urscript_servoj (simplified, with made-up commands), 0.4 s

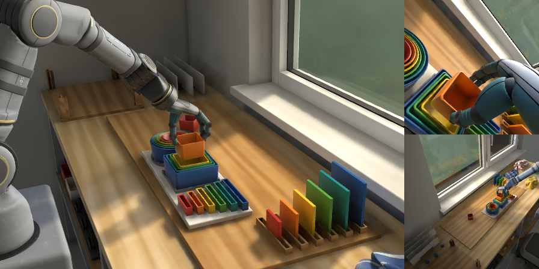R joints -14 22 17 108 -58 29 77, 511 195 134, 2 -1 -100, 100 -4 2, 57, tips 13 6 105, 18 75 105, 4 76 105. Torso joints 536. Base. Camera 119 -923 651, 33 86 -39, 93 -37 -4
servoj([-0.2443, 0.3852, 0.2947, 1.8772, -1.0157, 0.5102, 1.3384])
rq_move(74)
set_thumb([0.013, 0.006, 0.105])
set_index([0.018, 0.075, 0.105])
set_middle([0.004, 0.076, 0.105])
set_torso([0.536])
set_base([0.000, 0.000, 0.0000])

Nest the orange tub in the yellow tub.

servoj([-0.2504, 0.3886, 0.2790, 1.8914, -1.0336, 0.4958, 1.3779])
rq_move(121)
set_thumb([0.013, 0.019, 0.104])
set_index([0.017, 0.068, 0.106])
set_middle([0.004, 0.070, 0.105])
set_base([0.000, 0.000, 0.0001])
